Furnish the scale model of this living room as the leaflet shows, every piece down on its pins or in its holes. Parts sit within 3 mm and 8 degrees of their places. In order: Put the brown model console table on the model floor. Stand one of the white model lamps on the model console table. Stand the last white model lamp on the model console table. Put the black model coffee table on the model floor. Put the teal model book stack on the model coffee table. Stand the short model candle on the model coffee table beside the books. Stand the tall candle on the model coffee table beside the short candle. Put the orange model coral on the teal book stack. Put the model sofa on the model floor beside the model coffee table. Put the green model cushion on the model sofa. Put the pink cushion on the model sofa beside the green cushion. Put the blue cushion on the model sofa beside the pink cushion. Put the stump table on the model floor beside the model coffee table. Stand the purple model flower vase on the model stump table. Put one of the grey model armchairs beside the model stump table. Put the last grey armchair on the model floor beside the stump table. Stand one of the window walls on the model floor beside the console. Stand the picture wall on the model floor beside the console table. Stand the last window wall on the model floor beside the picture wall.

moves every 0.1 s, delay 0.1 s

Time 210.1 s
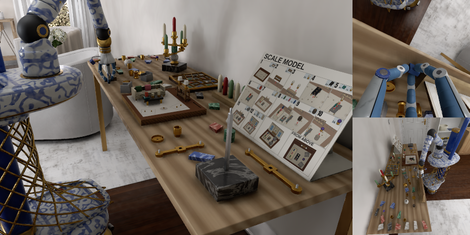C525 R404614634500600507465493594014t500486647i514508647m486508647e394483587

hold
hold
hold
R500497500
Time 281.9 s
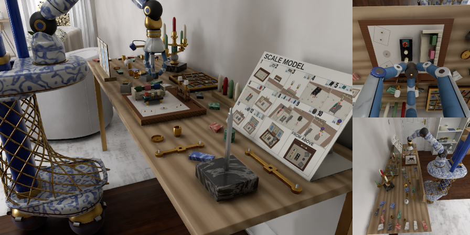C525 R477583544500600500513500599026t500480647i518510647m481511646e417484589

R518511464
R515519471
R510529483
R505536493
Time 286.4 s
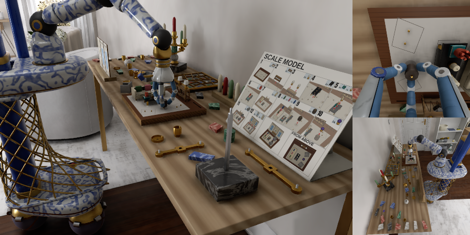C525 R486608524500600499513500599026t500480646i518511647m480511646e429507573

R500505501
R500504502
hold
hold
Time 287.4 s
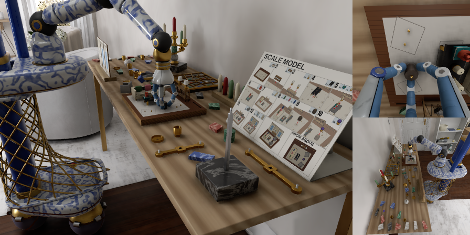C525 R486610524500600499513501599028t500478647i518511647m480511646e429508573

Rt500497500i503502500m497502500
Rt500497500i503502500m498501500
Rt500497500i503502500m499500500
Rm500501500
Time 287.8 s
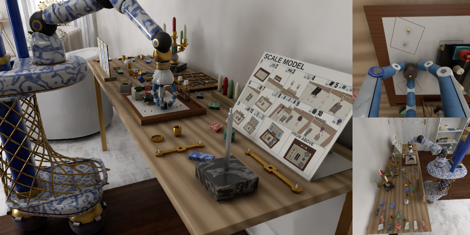C525 R486610524500600499513501599035t500475647i522513647m477512646e429508573

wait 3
R500499501
R500495501
R500488502
R500481504
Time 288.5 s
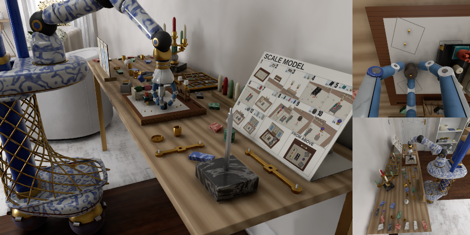C525 R486608524500600499513501599037t500474647i523513647m477513646e429508573

R497475508500500500500
R494473514501499500500
R490476525501498499500
R486481534501498499500e487474511
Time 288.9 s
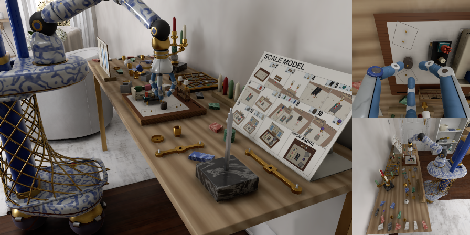C525 R485598527501600500513500599037t500474647i523513647m477513646e426499576

R482484540501498499500e485474514
R480486544502498499500e482474513
R480486545502497500500
R481487545502497500500
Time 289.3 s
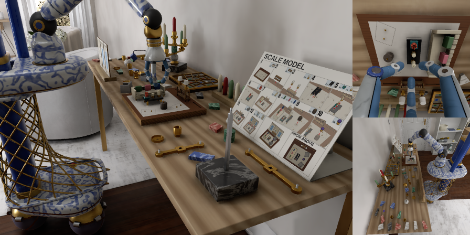C525 R477589543504600502510497600037t500474647i523514647m477513646e418485587

R483489541501498499500
R485491534501498500500
R490494524
R494496516501499500500
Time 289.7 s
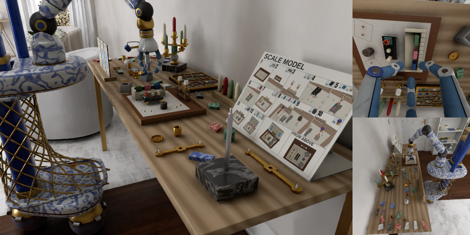C525 R470584561506600504506496600037t500474647i523514647m477513646e408475595

R497499509
hold
hold
hold
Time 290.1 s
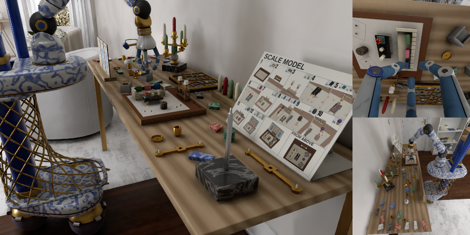C525 R468582565506600505505495600037t500474647i523514647m477513646e405473596

B500501500
B500504500
R501501502 B501511500
B502519500
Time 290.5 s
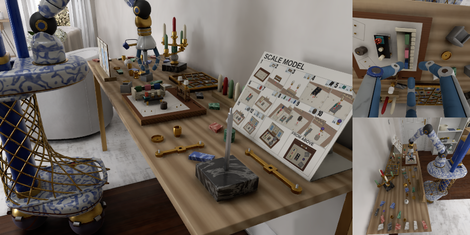C525 R467583566506600505505494600037t500474647i523514647m477513646e405473597

B503526500
B504532500
B505539500
B506545500
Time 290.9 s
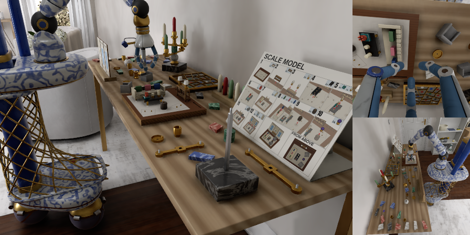C525 R464583578506600505505494600037t500474647i523514647m477513646e402473607

B506549500
B506553500
B506557499
B508560497
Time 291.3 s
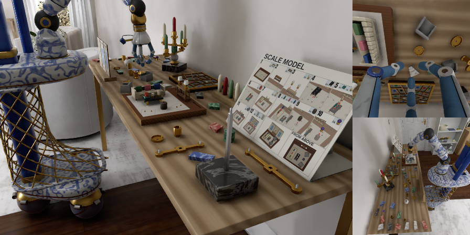C525 R459583601505600505504495600037t500474647i523514647m477513646e396473628

B509564497
B506563500
B506561501
B507559501
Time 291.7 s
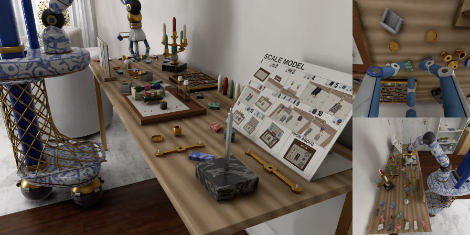C525 R450583627506600505505495600037t500474647i523514647m477513646e385471653

B507557501
B506556501
B506553502
B506545499
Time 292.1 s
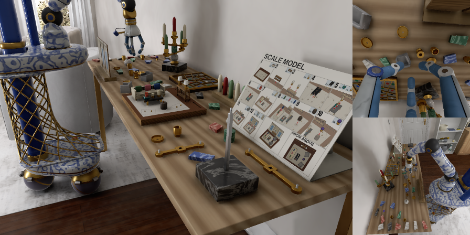C525 R441582653506600505505495600037t500474647i523514647m477513646e380473677

B505539499
B504534500
B503527500
B502520499
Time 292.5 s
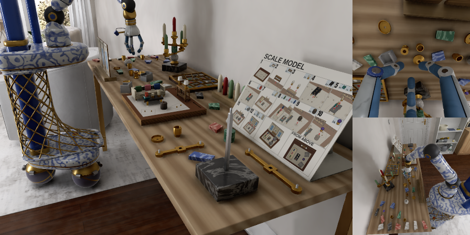C525 R438583668506600505505495600037t500474647i523514647m477513646e377474695

B502514500
hold
hold
hold
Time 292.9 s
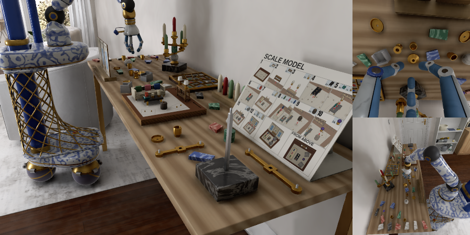C525 R436583673506600505505495600037t500474647i523514647m477513646e375474701

hold
hold
hold
R499502506t500502500i498498500m501499501
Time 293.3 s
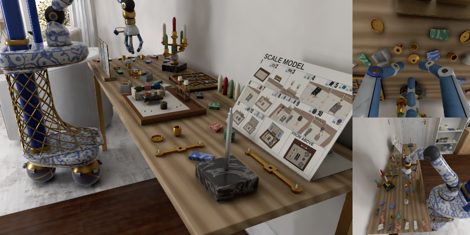C525 R436583673506600505505495600037t500474647i523514647m477513646e375474701

R499503514t500504499i496497498m503498499
R498505525501499499500t500510497i488493495m511494496
R496507535501498499500t500501500i499500500m501499500
R495508544501498499500m499501501
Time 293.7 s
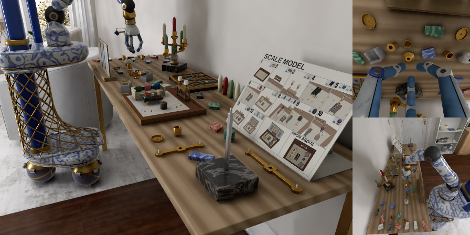C525 R436584681507600506504494600023t500480645i516509644m483510645e374473703

R496509550502497498500
R495509552502497498500
R495509552502498498500t500499500e491499522
R495510552502498498500
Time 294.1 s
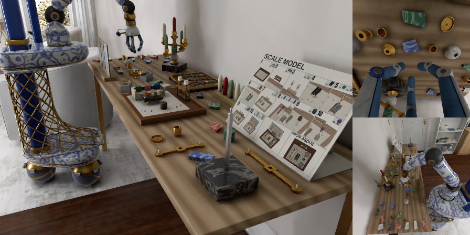C525 R434587703509599508500492600031t500477647i520512647m480512646e370472710

R495510552501498498500
R499509551501498498500
R504509550502497498500
R510510549502497499500
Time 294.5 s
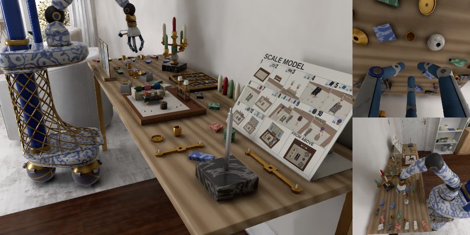C525 R434591727512599510496490599031t500476647i520512647m480512646e368473721

R516509547502498498500
R521509546502498498500e507519522
R525509546502497498500e509523523
R526510545502497497500
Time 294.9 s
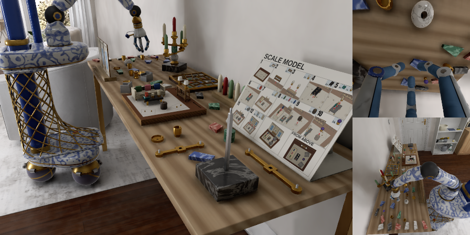C525 R442595748513598513492488599031t500476647i520512647m480512646e371481730

R527510545502498497500
R527509546502498497500
R526509544502498498500
R522509538502498498500
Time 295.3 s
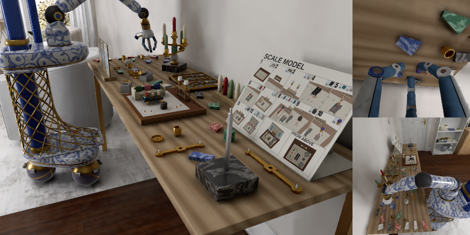C525 R454599768515598515488487598031t500476647i520512647m480512646e377494739

R519508532502498497500
R513506522
R508504513
R504502505
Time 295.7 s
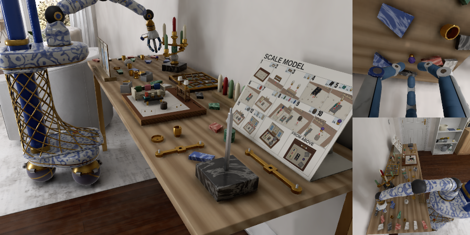C525 R461601781517597517486486598031t500476647i520512647m480512646e381507744

hold
hold
hold
hold
R501501499
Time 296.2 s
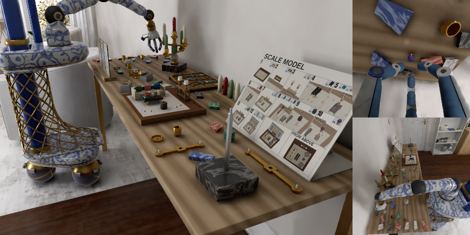C525 R462602781518597517486485598031t500476647i520512647m480512646e382509744

R501501497
hold
hold
hold
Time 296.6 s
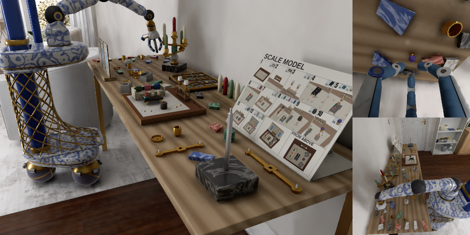C525 R462602781518597517486485598031t500476647i520512647m480512646e382508744

R500506501
R500512502
R500517503
R500520503
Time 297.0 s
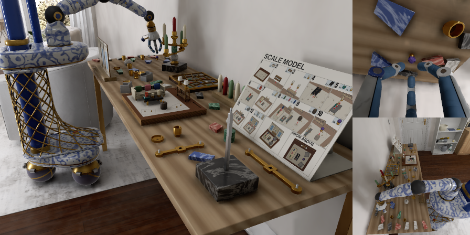C525 R462604781518597517486485598031t500476647i520512647m480512646e382510744

R500520502
R500518500e501509503
R500514499e501506502
R500510500e501503500
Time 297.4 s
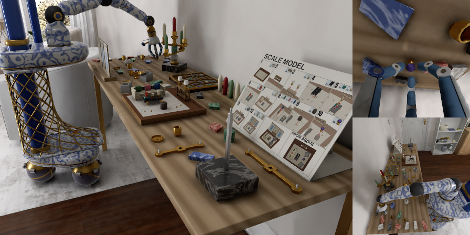C525 R462612782518597517486485598031t500476647i520512647m480512646e384516745

R500505500
hold
hold
Rt500505500i496497500m504498500
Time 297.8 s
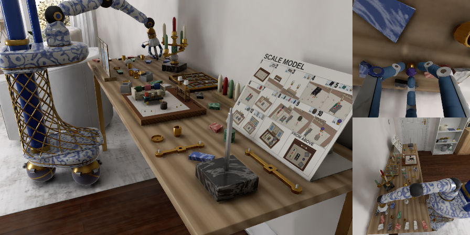C525 R462615782518597517486485598031t500476647i520512647m480512646e384517745

hold
Rt500505500i496497500m504497500
Rt500505500i496498500m504497500
Rt500503499i496498499m503498499
